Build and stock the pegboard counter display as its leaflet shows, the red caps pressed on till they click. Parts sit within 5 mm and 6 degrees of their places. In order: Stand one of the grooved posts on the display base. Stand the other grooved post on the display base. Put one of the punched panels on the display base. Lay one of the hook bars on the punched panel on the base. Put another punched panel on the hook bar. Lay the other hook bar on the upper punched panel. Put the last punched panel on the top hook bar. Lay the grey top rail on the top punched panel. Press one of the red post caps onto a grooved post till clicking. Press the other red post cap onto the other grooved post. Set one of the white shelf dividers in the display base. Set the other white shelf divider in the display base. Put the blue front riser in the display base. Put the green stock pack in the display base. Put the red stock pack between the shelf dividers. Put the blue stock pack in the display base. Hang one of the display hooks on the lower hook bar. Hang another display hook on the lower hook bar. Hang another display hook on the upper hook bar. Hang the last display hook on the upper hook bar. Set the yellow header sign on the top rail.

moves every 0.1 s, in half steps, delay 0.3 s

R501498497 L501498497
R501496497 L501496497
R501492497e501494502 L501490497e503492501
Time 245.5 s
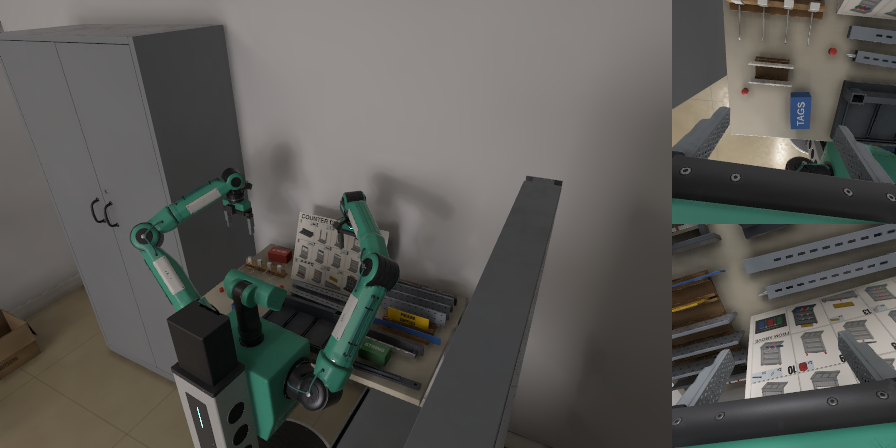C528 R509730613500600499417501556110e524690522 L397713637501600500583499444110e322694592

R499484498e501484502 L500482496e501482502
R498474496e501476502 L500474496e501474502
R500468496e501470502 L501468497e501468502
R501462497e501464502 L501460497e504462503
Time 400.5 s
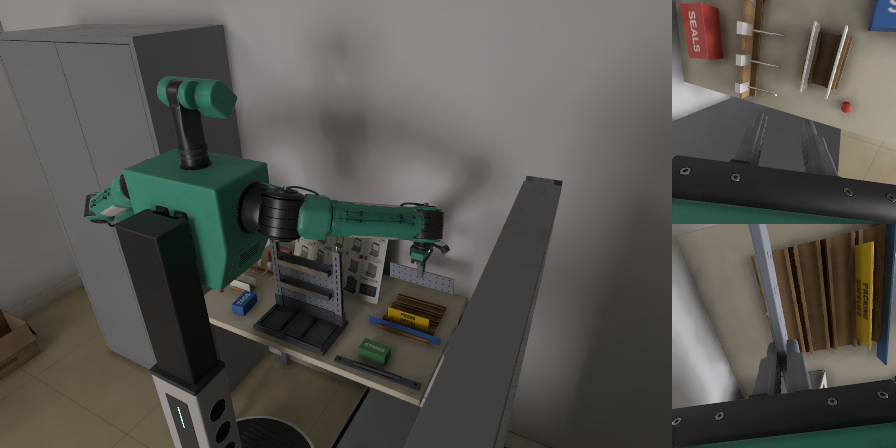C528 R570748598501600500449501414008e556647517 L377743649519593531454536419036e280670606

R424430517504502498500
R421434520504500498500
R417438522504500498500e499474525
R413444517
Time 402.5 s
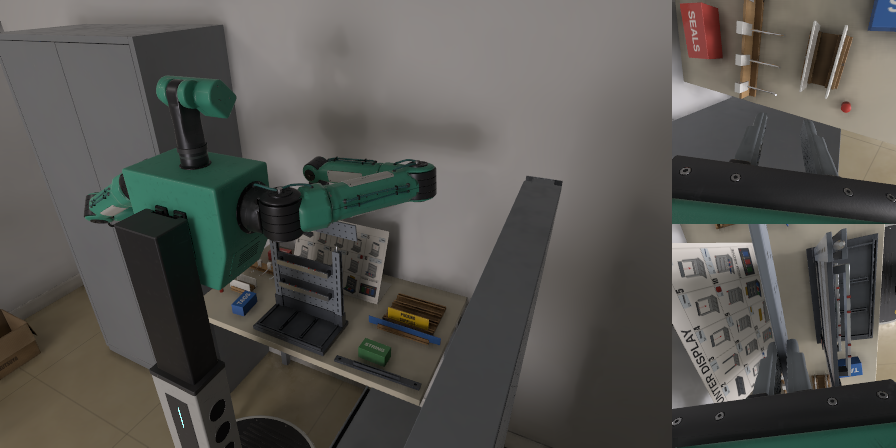C528 R479688597507599511451513414008e551623538 L377744649519593531454536419036e280670606

R484486494
hold
hold
hold
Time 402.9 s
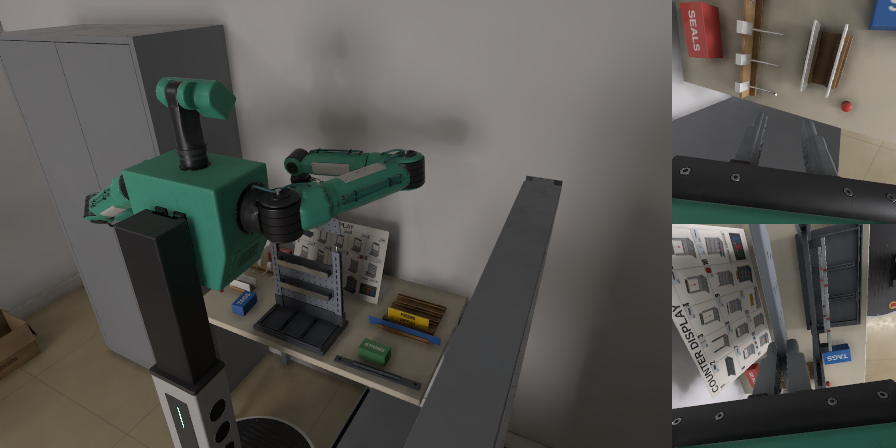C528 R467681596507599512452514414008e546619547 L377744649519593531454536419036e280670606

hold
hold
hold
R502498495
hold
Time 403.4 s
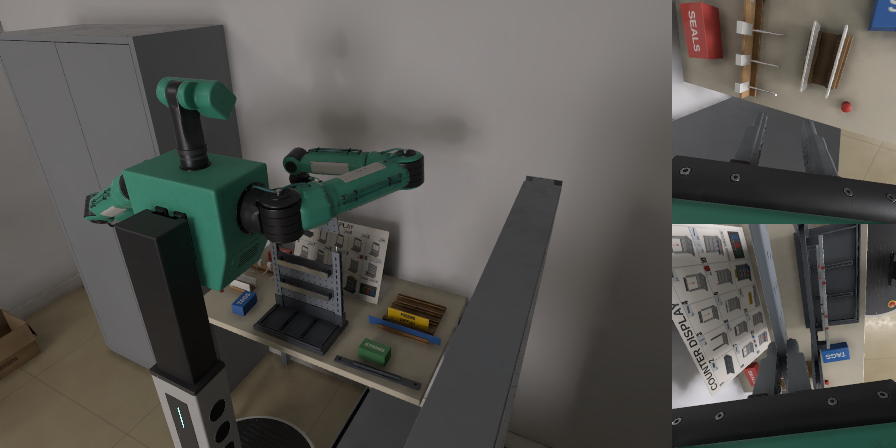C528 R466680596507599512452513414008e545619547 L377744649519593531454536419036e280670606

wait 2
R496502487
R491508476
R488516470
R486520471
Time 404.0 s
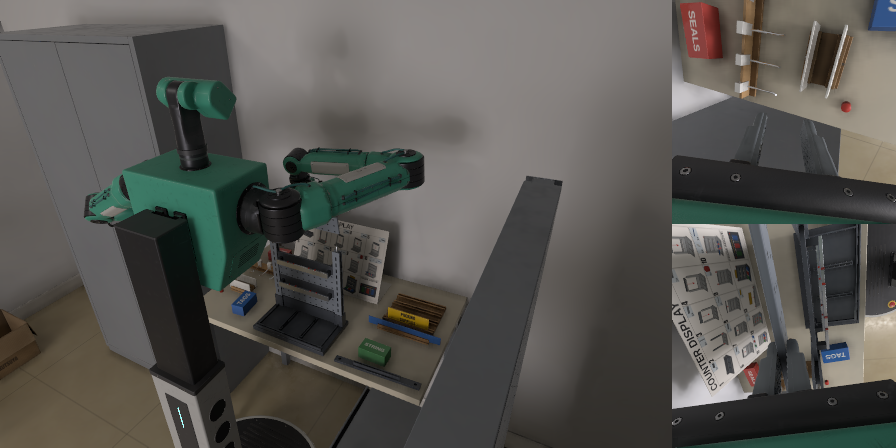C528 R466680596507599512452513414008e545619547 L377744649519593531454536419036e280670606

R490524478
R495524485
R497524490
R498520492
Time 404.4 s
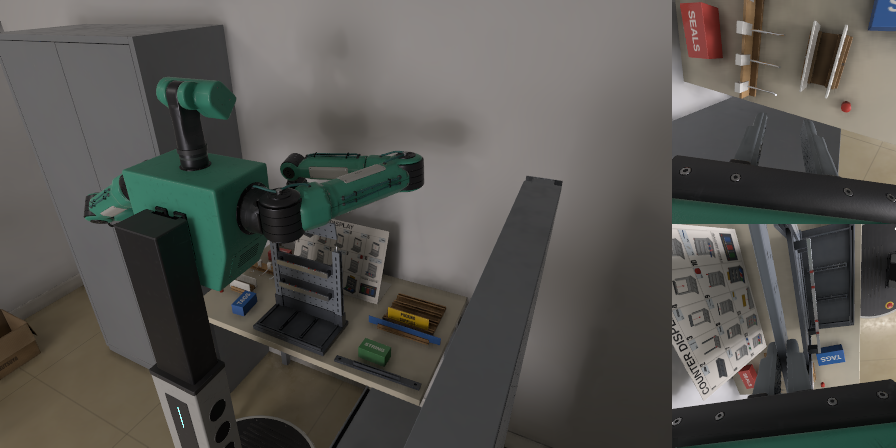C528 R464683591507599512452514414008e545621548 L377743649519593531454536419036e280670606

R500516496
R500514496
R500512496
R500508496
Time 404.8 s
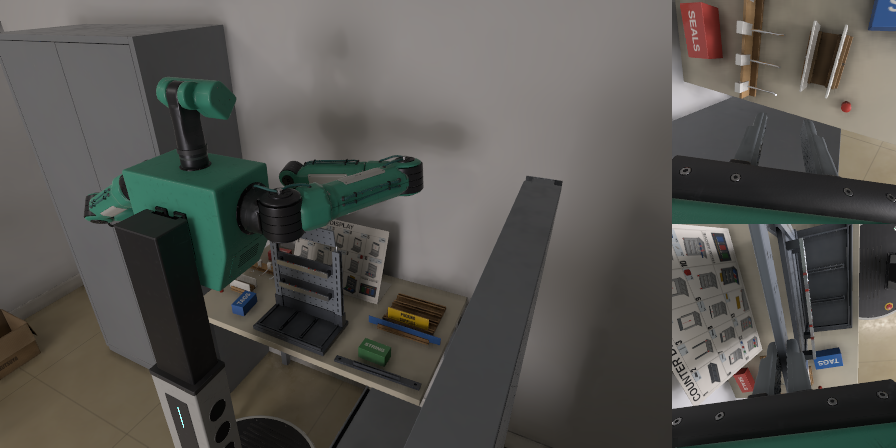C528 R463690589507599512452513413008e545625548 L377744649519593531454536419036e280670606

R499504494
R500500491
R499498489
R499498489
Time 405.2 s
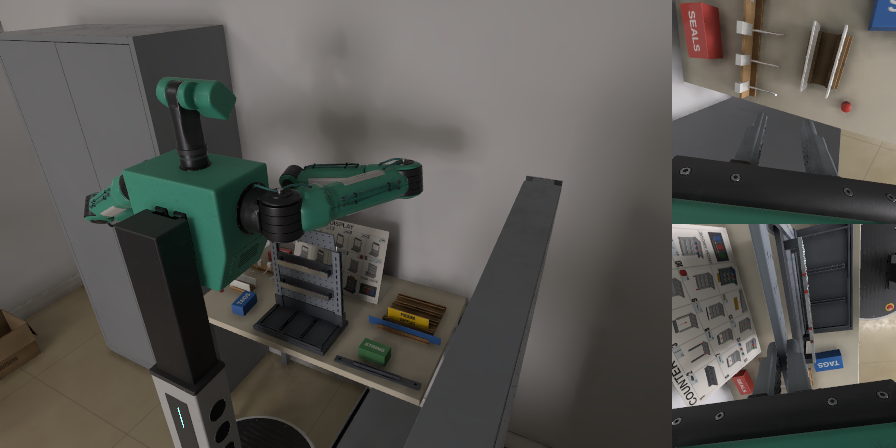C528 R463693588507599512452513413008e545627548 L377744649519593531454536419036e280670606

R498500496494500505500
R498502505486500509500
R501504506486500509500
R504506503492500506500e499500498
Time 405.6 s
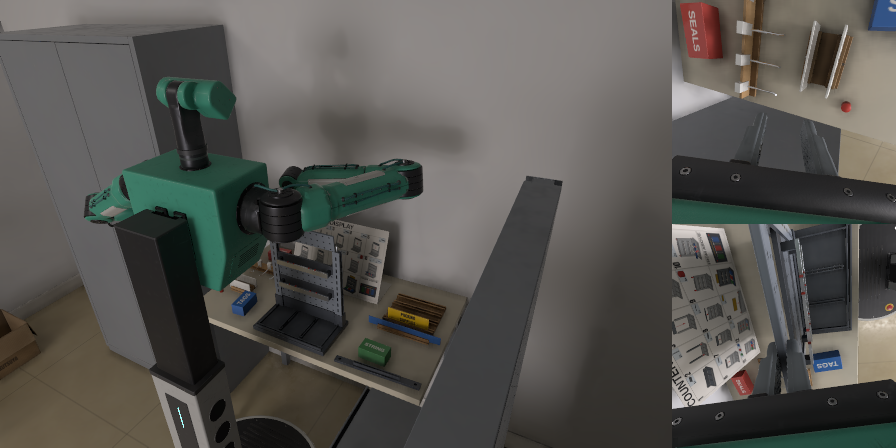C528 R462693587507599512452514414008e545627548 L377744649519593531454536419036e280670606

R504506500495500503500
R505504497495500503500
R504502498
hold
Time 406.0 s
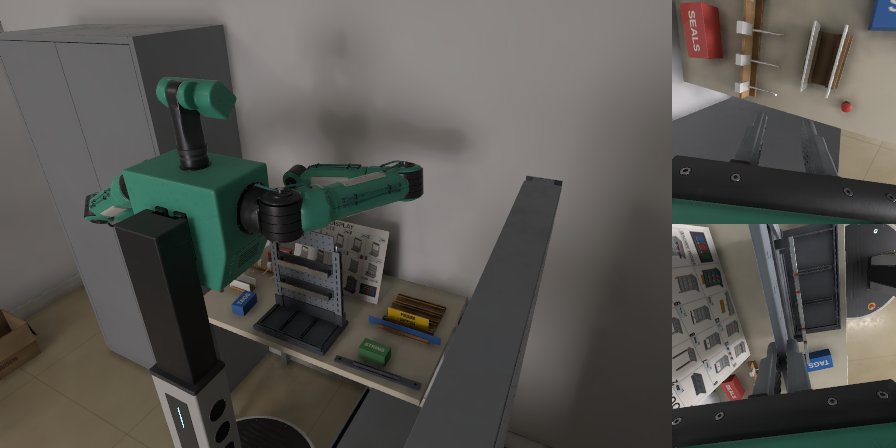C528 R462694588502600503451504413008e545628548 L377744649519593531454536419036e280670606

hold
hold
R500510496
R500526496
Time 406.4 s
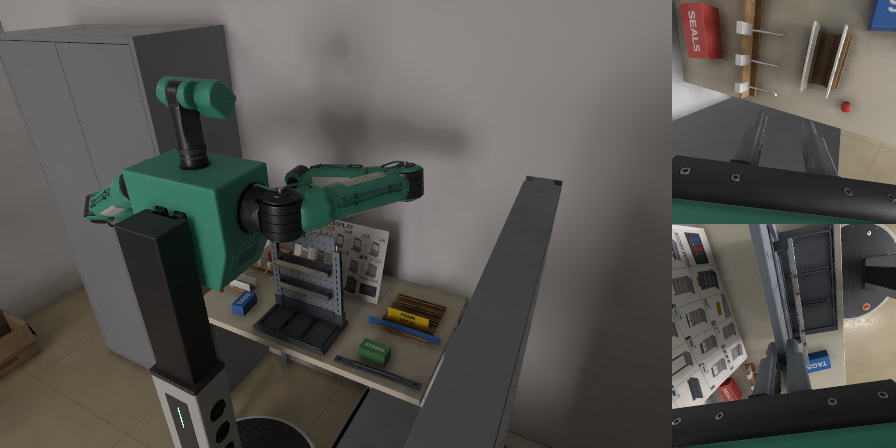C528 R463695589500600500451500413008e545629547 L377744649519593531454536419036e280670606

R501536497
R501538497
R501538497
R501534497
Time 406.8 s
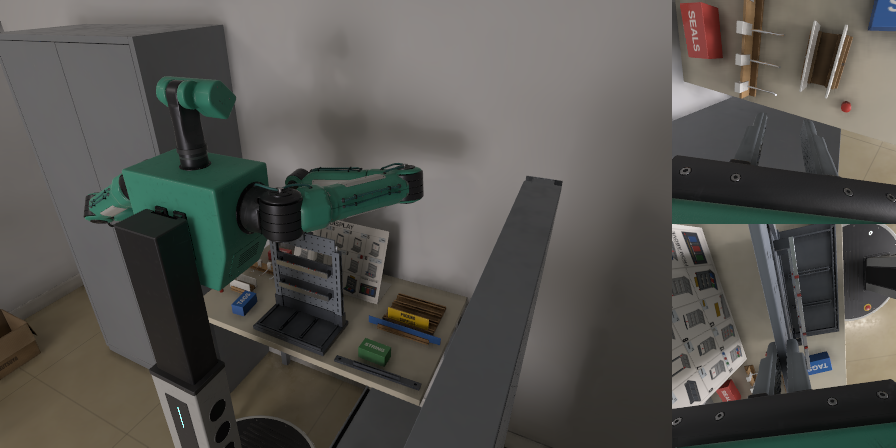C528 R463699589500600500451500413008e545630547 L377744649519593531454536419036e280670606

R501526497
R501516497500500500500
R500508496
hold
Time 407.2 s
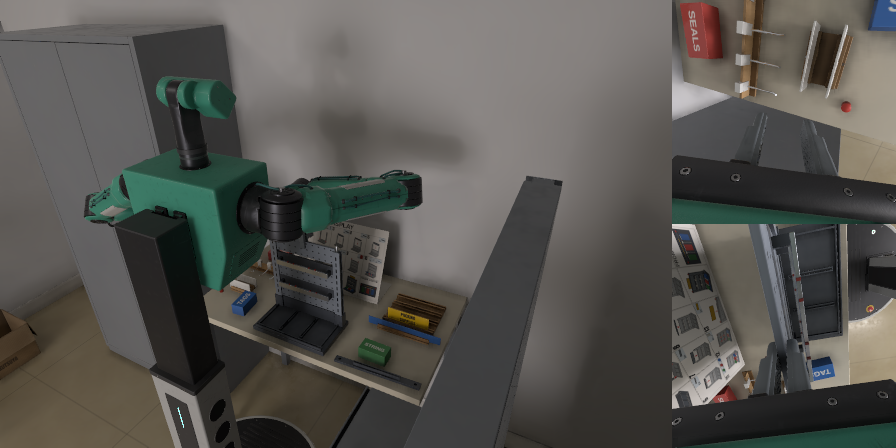C528 R463708589500600500451500413008e545636547 L377744649519593531454536419036e280670606

hold
hold
R501500497500500500513
hold
hold
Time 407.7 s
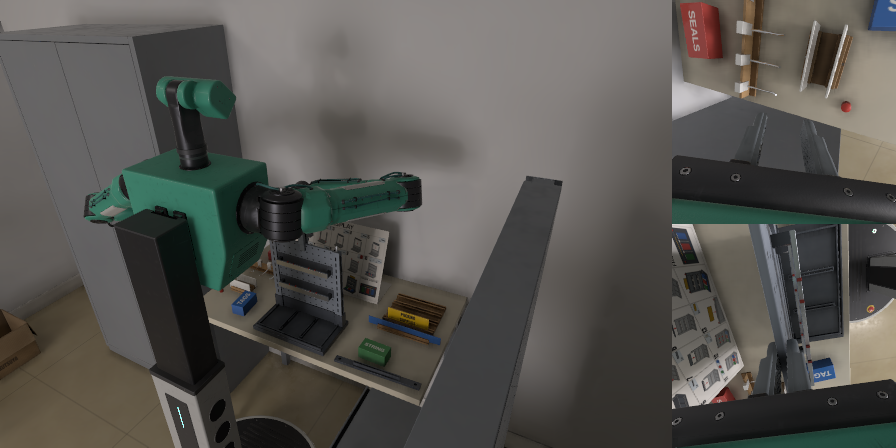C528 R463709589500600500451500413008e545637547 L377743649519593531454536419036e280670606

hold
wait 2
R501490497
R501474497
R501460497
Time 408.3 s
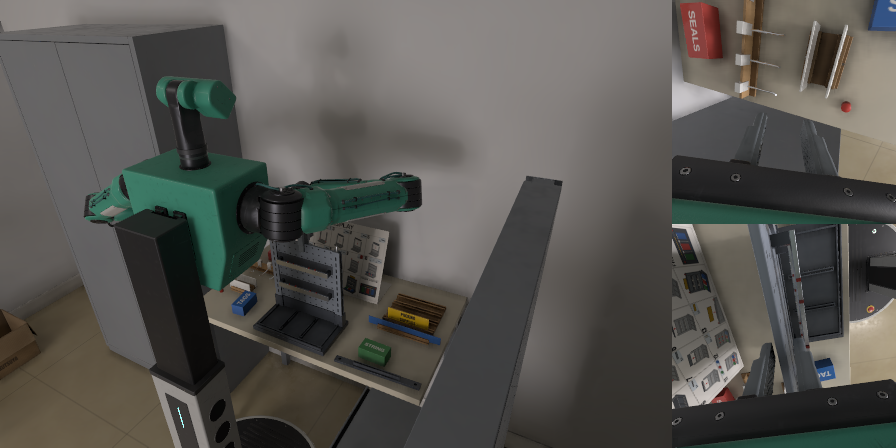C528 R463710589500600500451500413021e545637547 L377744649519593531454536419036e280670606

R500450496
R502434495e505458497
R508420494499500498500e504444498
R518412491499498494500e508442489 Le503506501
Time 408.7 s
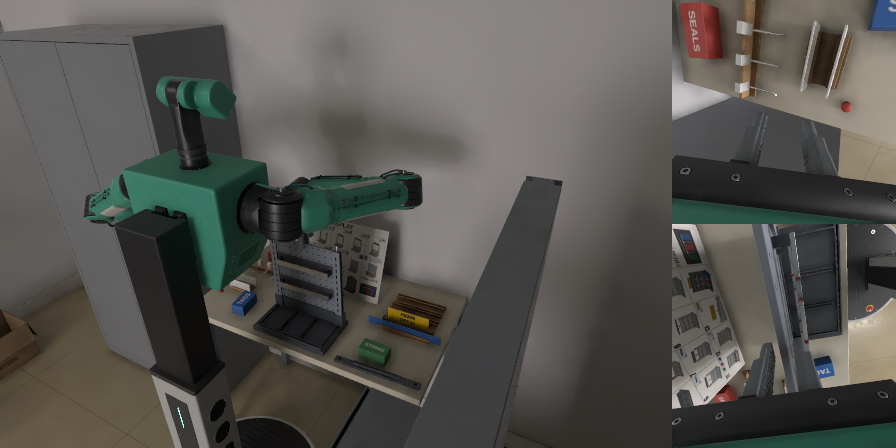C528 R463705589500600500451500413021e545635547 L377744649519593531454536419036e280670606

R532410484500496491500e512444479
R550422480502496486500
R566448471501494484500
R580478464502494481500
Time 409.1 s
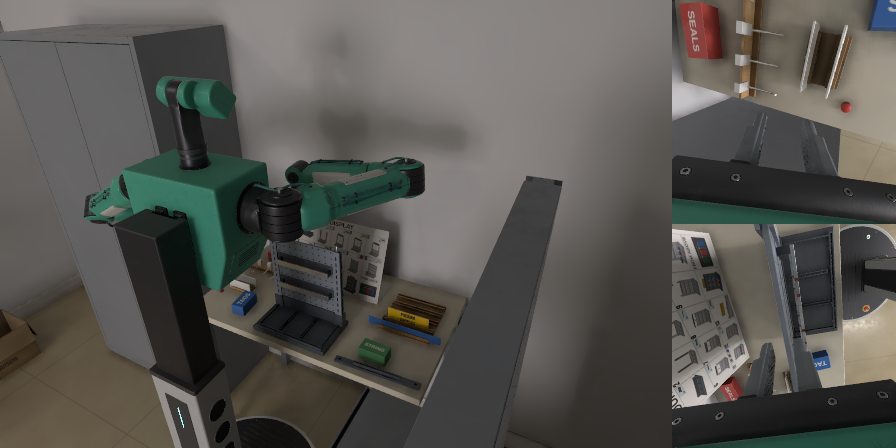C528 R464691589501600500451501413021e546624546 L377744649519593531454536419036e280670606

R589508459501494479500
R588530458501494479500
R580548455502494481500e527516432
R571560455501496484500
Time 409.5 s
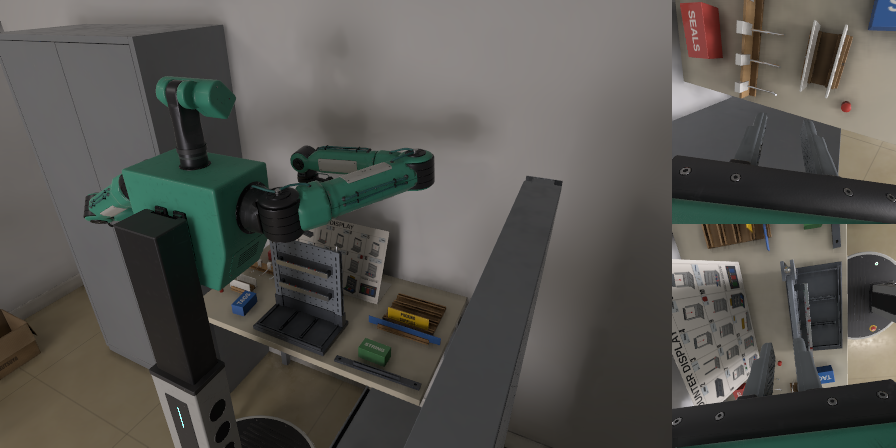C528 R478677583514599502456508411021e552615536 L377744649519593531454536419036e280670606

R562568454501496488500
R556574455502498490500
R551578453501498493500
R545578454500498496500
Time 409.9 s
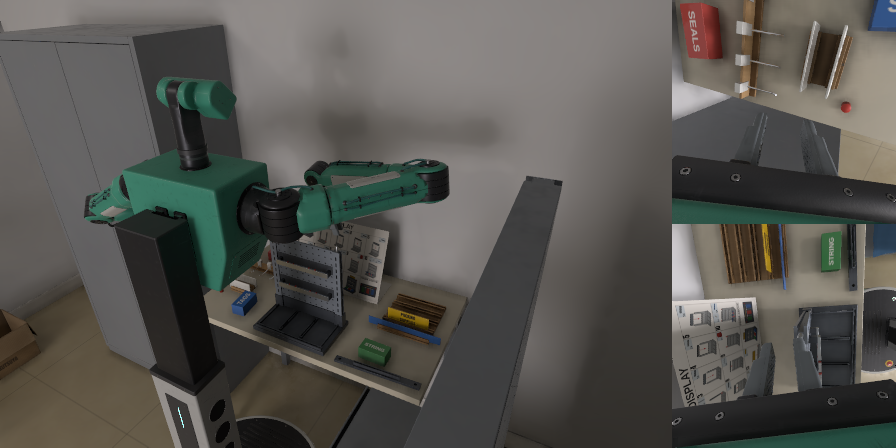C528 R494685575525597504461514409021e558619520 L377744649519593531454536419036e280670606

R540580454501500497500e504532445
R535582452e504526447
R531584450499500498500
R529584449
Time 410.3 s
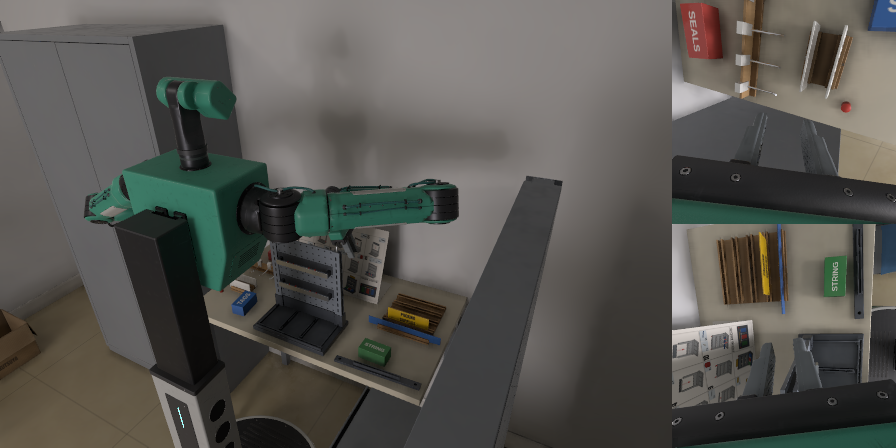C528 R508704564531595505464517408021e561628506 L377743649519593531454536419036e280670606

R526582448498502501500
R524582444497502504500
R522580440497502504500
R519578438495504504500e496516469
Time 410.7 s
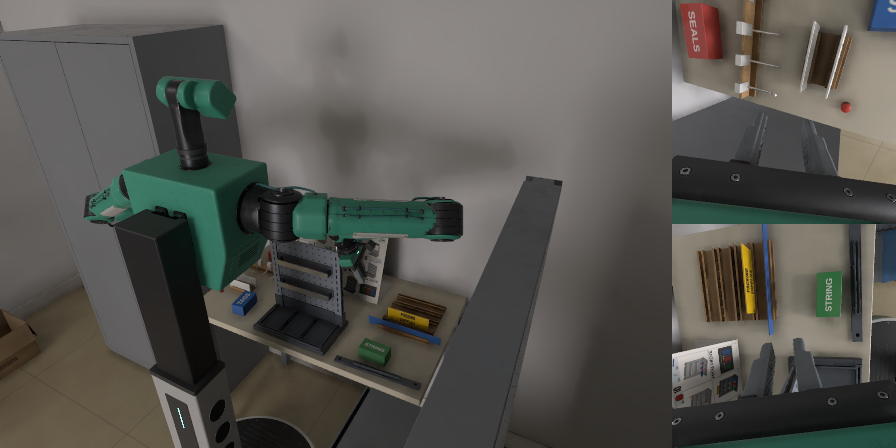C528 R514720555533594504464517408021e561634495 L377743649519593531454536419036e280670606

R516576432493504503500e494522465
R513574430493504503500e493528457
R510570424494504505500e491522462
R508564423492504506500
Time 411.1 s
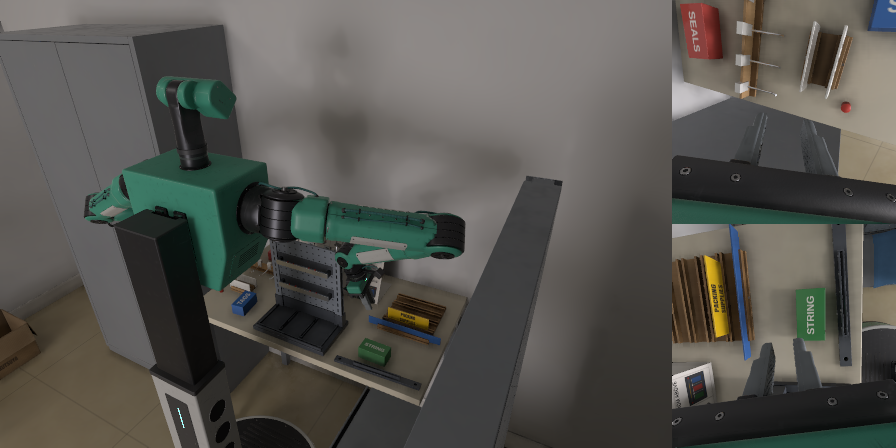C528 R520741541530595501461513409021e560639486 L377743649519593531454536419036e280670606

R505560427490504507500e492516475
R503548441492504506500e491520476
R501534460495504503500
R499520479
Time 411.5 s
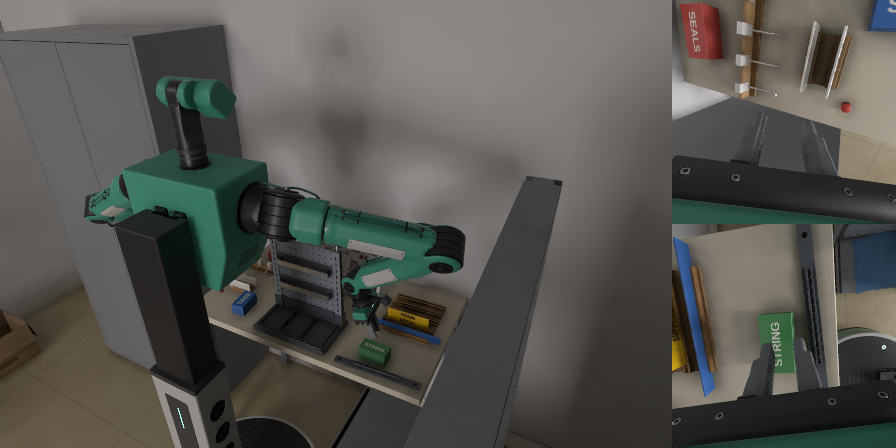C528 R522755527527596495459507409021e559644478 L377743649519593531454536419036e280670606

R498508492
hold
hold
hold
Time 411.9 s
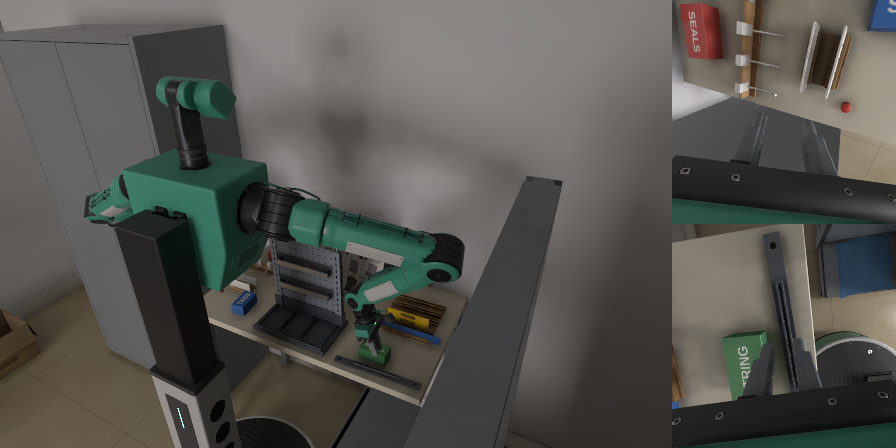C528 R523765515524597489456501410021e557647474 L377743649519593531454536419036e280670606

hold
R498498501
hold
R498498501
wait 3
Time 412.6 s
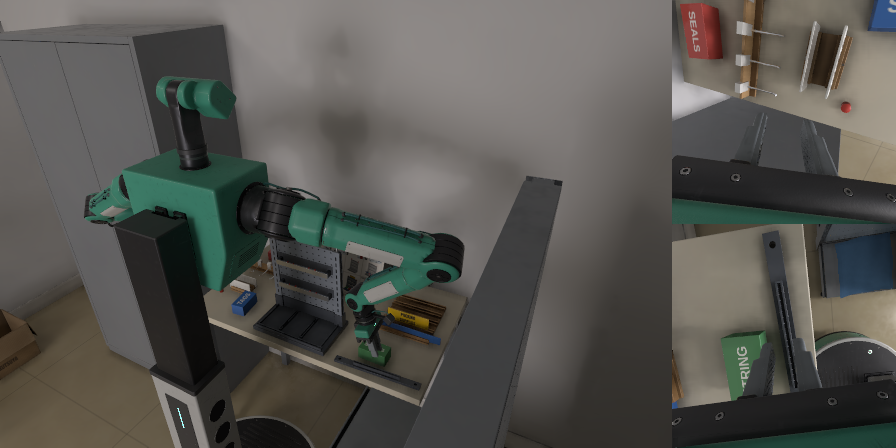C528 R523765516524597489456501410021e557648474 L377743649519593531454536419036e280670606

R497512499
R496528497
R496540497499500503500
R496546497
R497546499
R496542497
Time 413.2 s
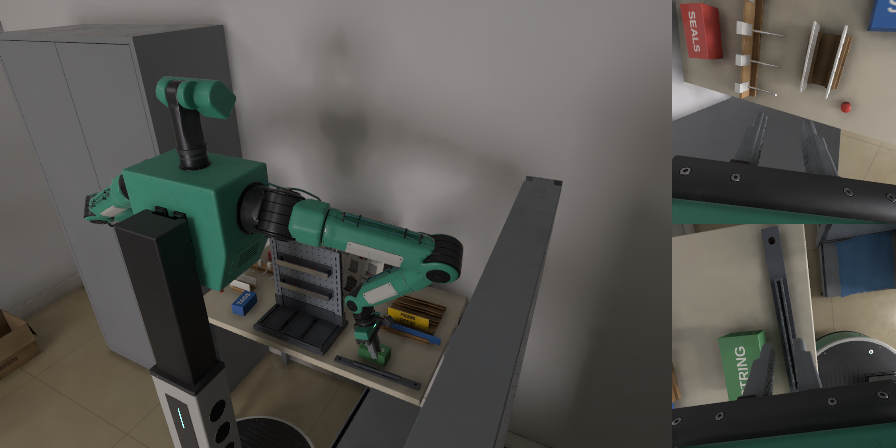C528 R522768516524597489456501410021e557650476 L377743649519593531454536419036e280670606

R497534499
R497530499
R499524498
R499520498
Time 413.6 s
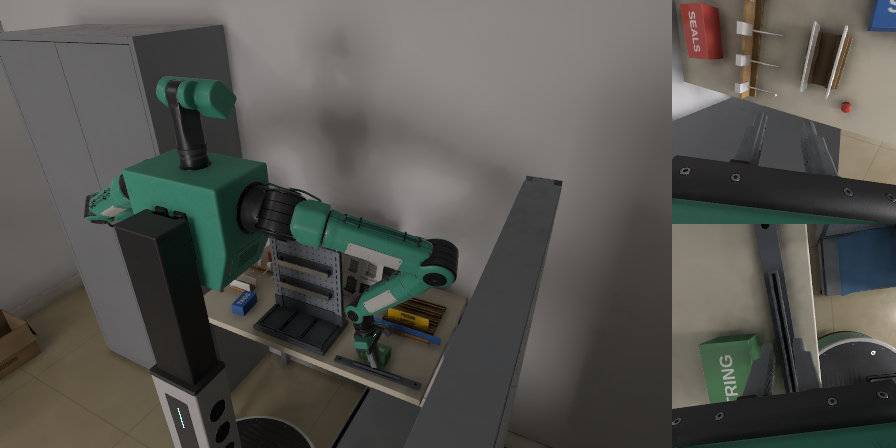C528 R522778516523597489456500410021e556656481 L377743649519593531454536419036e280670606

R499510498
hold
R499500498
R499500498500500500480
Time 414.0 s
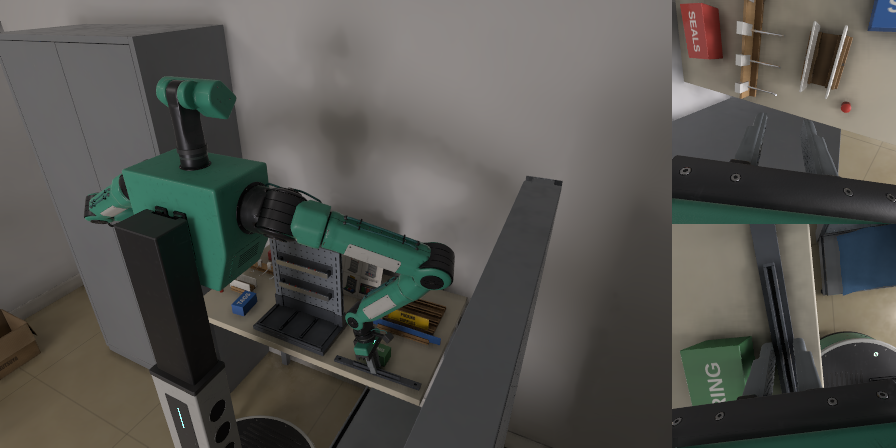C528 R522784516523597489456500410021e555660483 L377743649519593531454536419036e280670606

hold
hold
hold
R500496500
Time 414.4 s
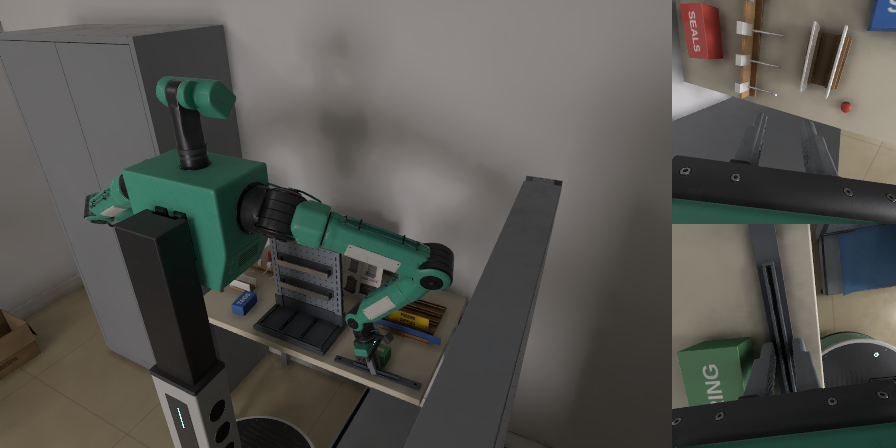C528 R522785515523597489456500410019e555660484 L377743649519593531454536419036e280670606

R500486500
R499474498
R499468498
R499470498e506480495
R499482498
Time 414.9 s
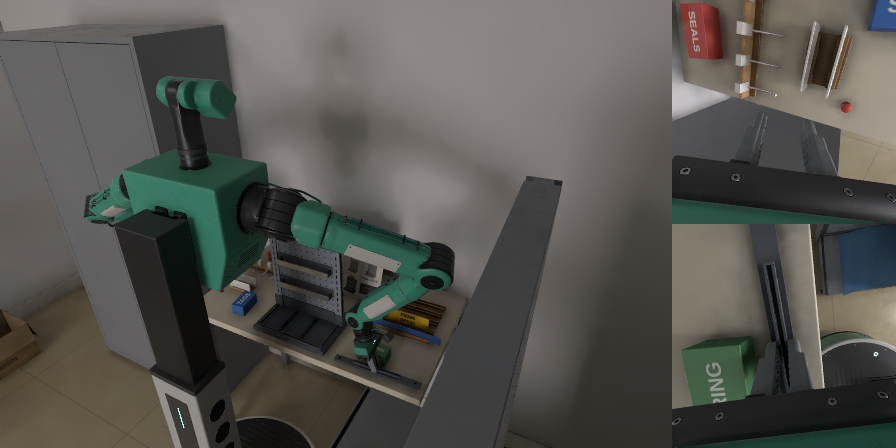C528 R522783516522597489456500410010e555659483 L377743649519593531454536419036e280670606

R499492498
hold
R499498498
R498496501
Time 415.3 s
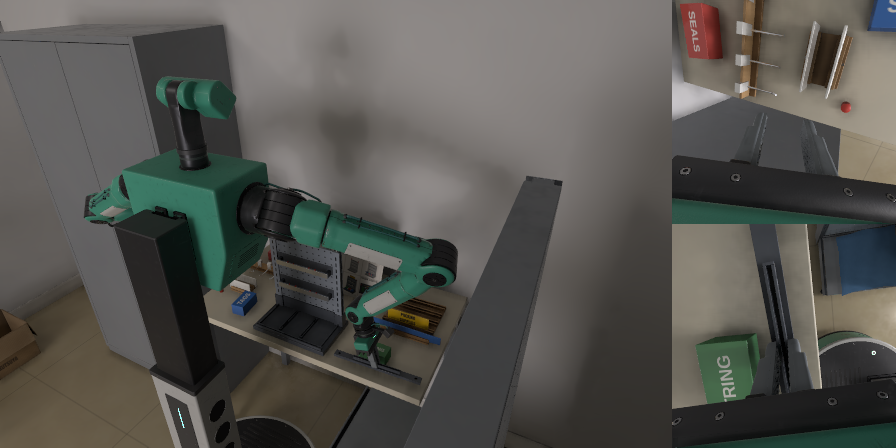C528 R522778516522597489456500410010e556656481 L377743649519593531454536419036e280670606

R492486506501502497500
R483474510500506496500
R463458507497508490500
R444444498495510485500
R440436491493510481500
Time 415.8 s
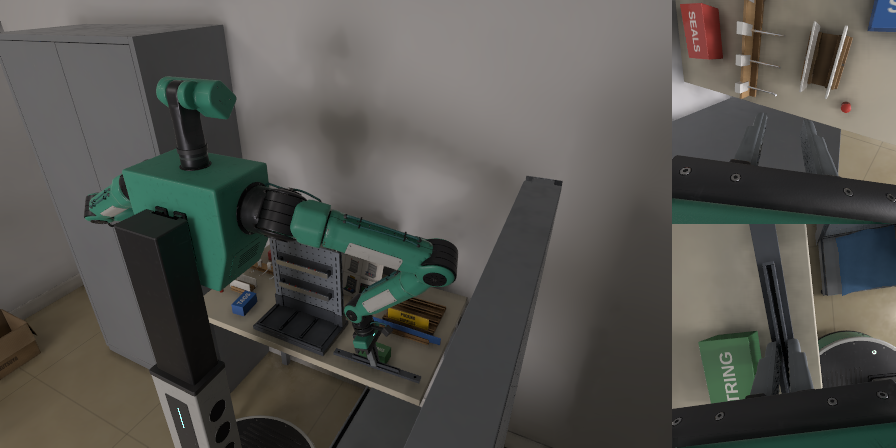C528 R521776516523597489455500411010e556655481 L377743649519593531454536419036e280670606

R453432489492508479500
R485434501494506483500
R518438514496506487500e508478512
R551442527497506490500
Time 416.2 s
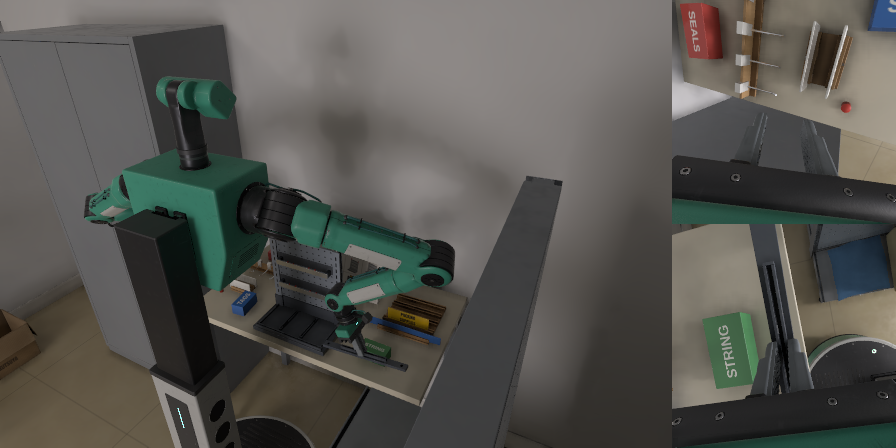C528 R510764516534593483449503414010e556658485 L377743649519593531454536419036e280670606

R570444540499504494500
R581452548502504499500
R581460554503506501500
R577468563504508505500
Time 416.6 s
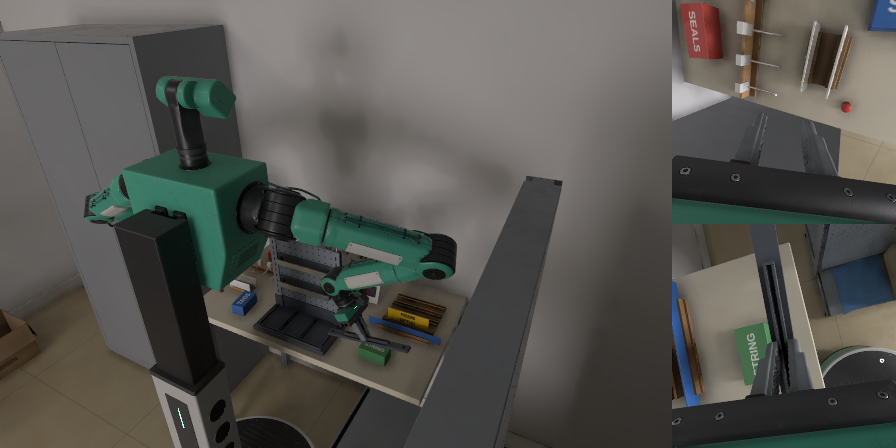C528 R514752519541589479446505416010e557655487 L377743649519593531454536419036e280670606

R568476572506508508500
R544492583511510513500e506484526
R519506591512512516500
R497512595511514519500
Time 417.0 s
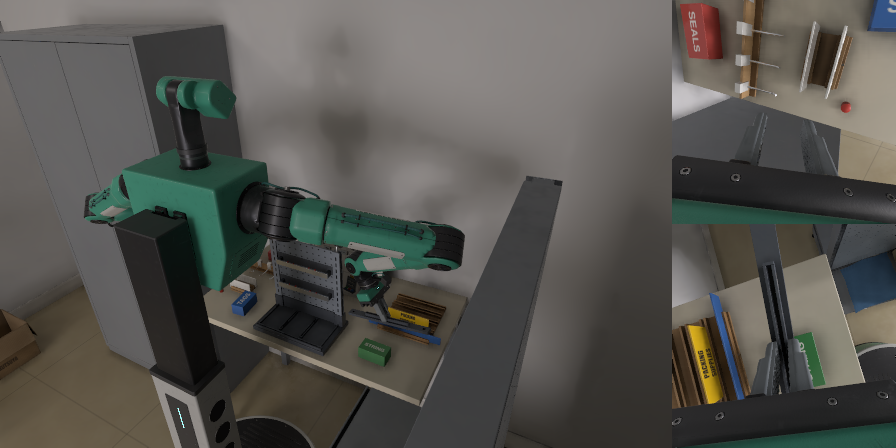C528 R534743534538590479441505419010e559645482 L377743649519593531454536419036e280670606

R480512587511516519500
R482502564509514514500
R491492542505508506500
R498490519503504501500
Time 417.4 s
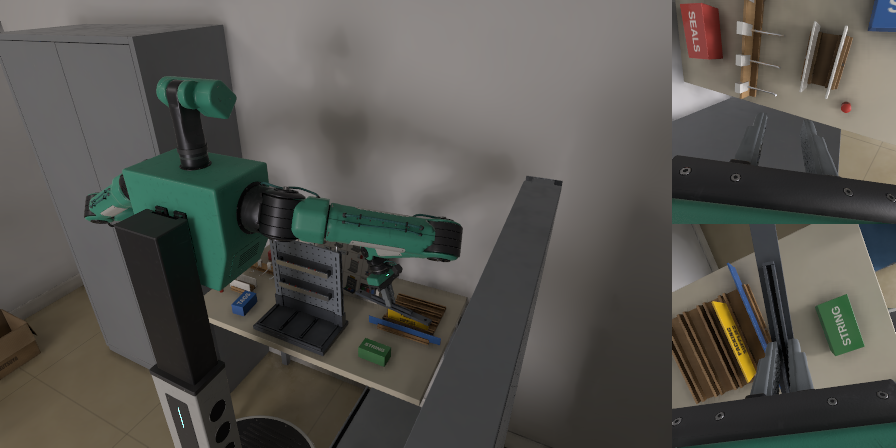C528 R537745554524596483433503426010e560644490 L377743649519593531454536419036e280670606

R499494503
hold
hold
hold
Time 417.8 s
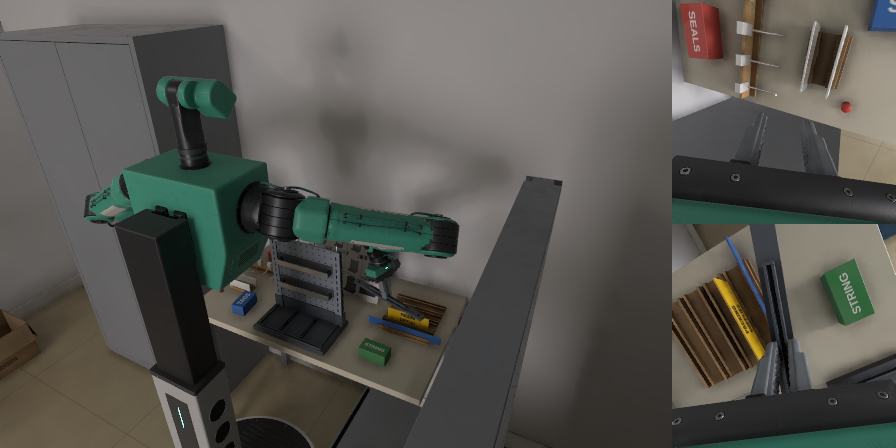C528 R535744562518597485428502430010e559646496 L377743649519593531454536419036e280670606

hold
R499502498 L499502498
R499514498e500514504 L499514498e501518502
R499532498e500532504 L499532498e501536502
R499544498e499544503 L499544498e503546501
R499546498e500544504 L499548498e504546498
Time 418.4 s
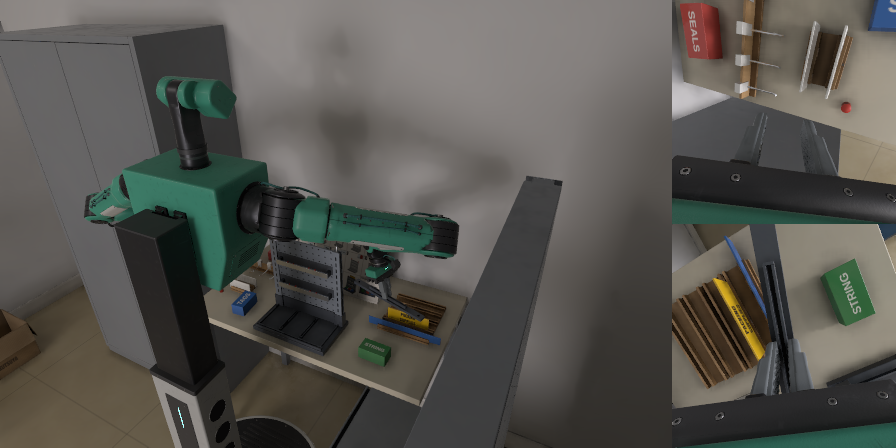C528 R535745562518597485428503430010e559646496 L377744649519593531454536419036e280670606

R499540498e500540504 L499544498e502544499
R497538499e499540503 L497540499e503542501
R497534499e501540502 L499534498e501540502
R499524498e501536497 L499524498e499536503
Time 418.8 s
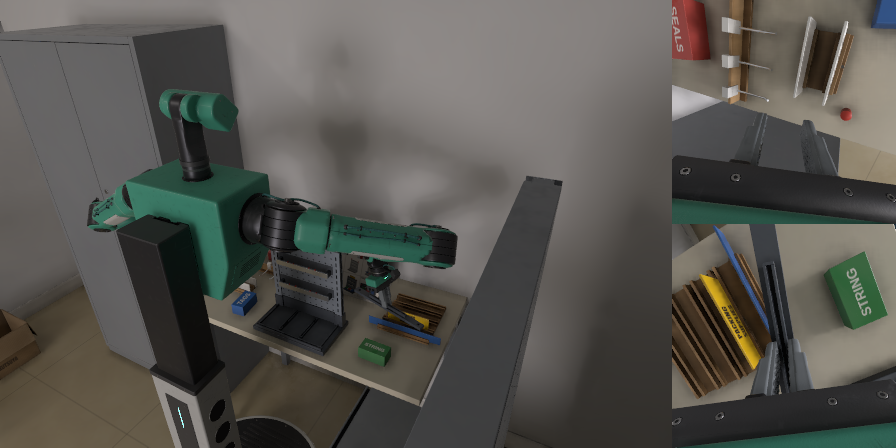C528 R535755562518597484428502430010e559654497 L377754649519593531454536419036e281679606

L499510498e499520503
R499500498
R499498498
hold
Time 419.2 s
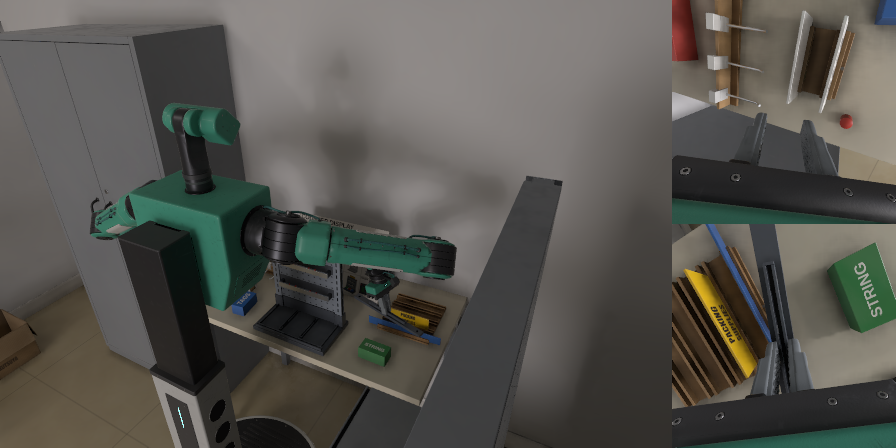C528 R535762562518597485428503430010e559663497 L377761649519593531454536419036e280687606

hold
R497484499
R497464499
R494438501
R488420503500498500500
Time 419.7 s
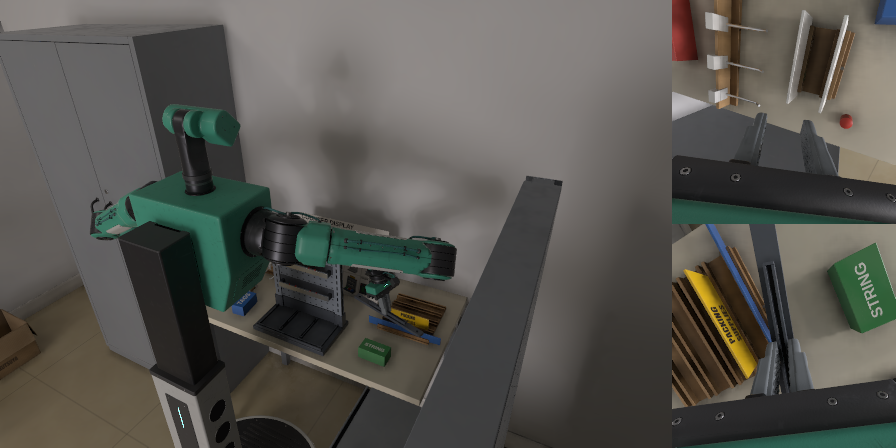C528 R535762562518597485428503430010e559663496 L377761649519593531454536419036e280687606

R479408508500496500500
R472406511e505468506
R466406516500496500500e504466518
R459408520500494500500
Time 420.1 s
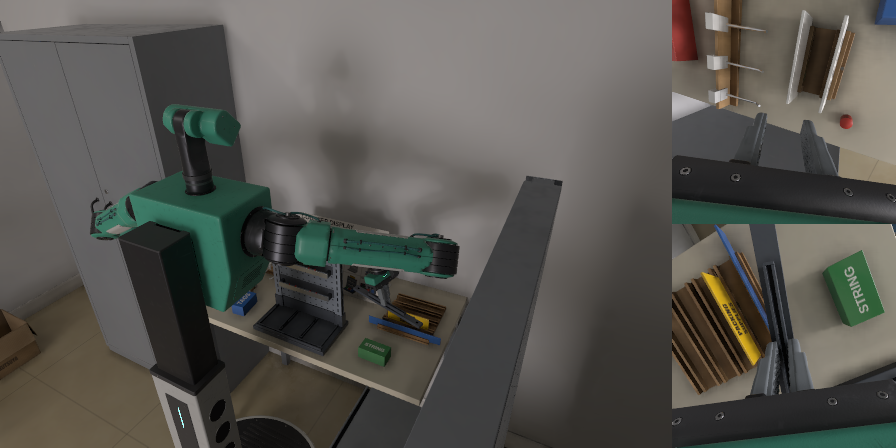C528 R534753562519597485428503430010e560659494 L377761649519593531454536419036e280687606

R452410521500496500500
R449414522500494500500
R445416524502494499500
R445418524502494499500
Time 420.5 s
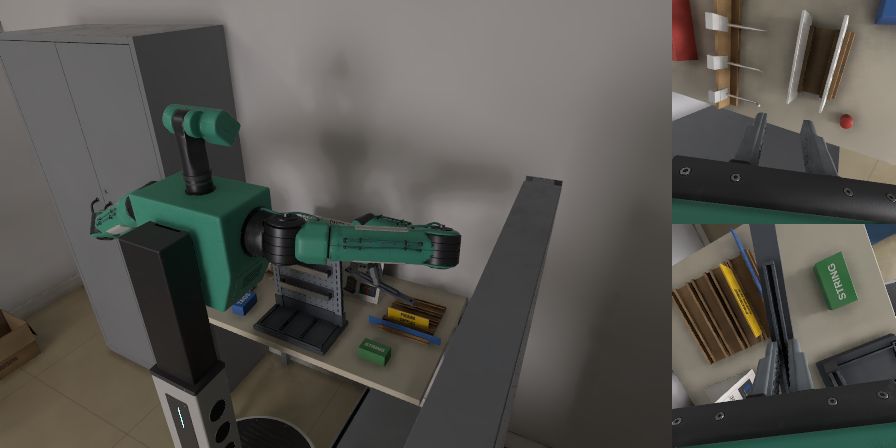C528 R527730566519597486431503427010e561652496 L377761649519593531454536419036e280687606

R444418522500492500500e493468559
R444416522500492500500e490462562
R443416521499492498500e488464563 Le503502501
R442420517497490499500e486448562
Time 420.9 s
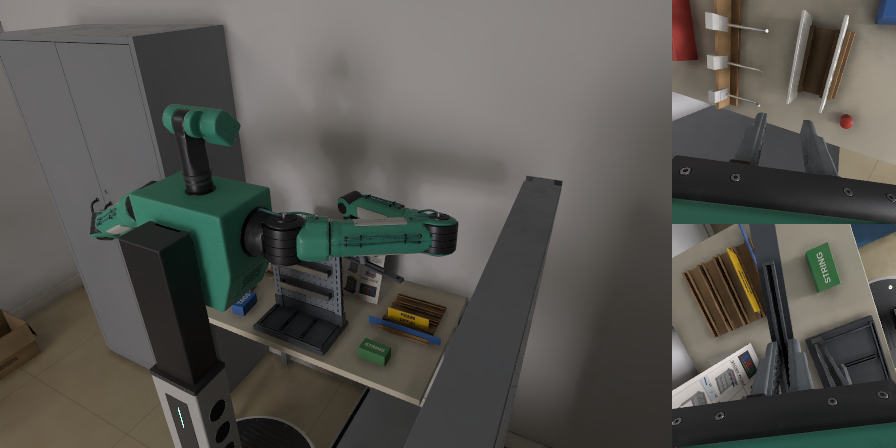C528 R515711572520597488434504425010e561648505 L377761649519593531454536419036e280687606

R439432516498490501500e479438563
R437448517498490501500e475436563
R431476518496488502500e468450571
R425498520496488502500e464472577
